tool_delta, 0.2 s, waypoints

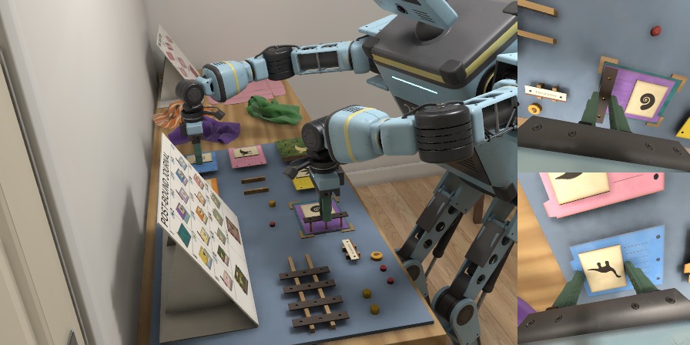R -259 728 1631, -1 100 -2, 13 -2 -99, 74. L 96 706 1178, 0 100 -1, -14 1 99, 19. Base. Camera 763, -4 44 90, 100 9 0

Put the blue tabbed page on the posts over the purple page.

R500500502500500500484 L500500506500500500491 B500500500
